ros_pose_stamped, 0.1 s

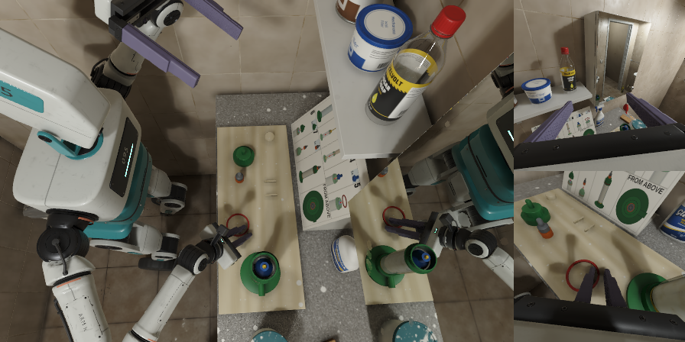R 479 -136 30, 48 44 -76, 67 -74 0, 22. L 421 28 669, 85 -43 -32, -38 -90 19, 128. Base. Camera 497 -325 1048, 1 38 -93, 100 6 3
right_pose: {position: {x: 0.4793, y: -0.1362, z: 0.0296}, orientation: {x: -0.875, y: -0.336, z: -0.325, w: 0.126}}
right_gripper: {position: 0.0217}
left_pose: {position: {x: 0.4213, y: 0.0278, z: 0.6686}, orientation: {x: 0.805, y: -0.108, z: 0.551, w: 0.190}}
left_gripper: {position: 0.1280}
base: {forward: 0.0000, left: 0.0000, turn_left: 0.000}

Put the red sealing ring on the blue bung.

right_gripper: {position: 0.0000}
left_pose: {position: {x: 0.4212, y: 0.0278, z: 0.6684}, orientation: {x: 0.805, y: -0.108, z: 0.551, w: 0.190}}
base: {forward: -0.0002, left: 0.0000, turn_left: 0.000}
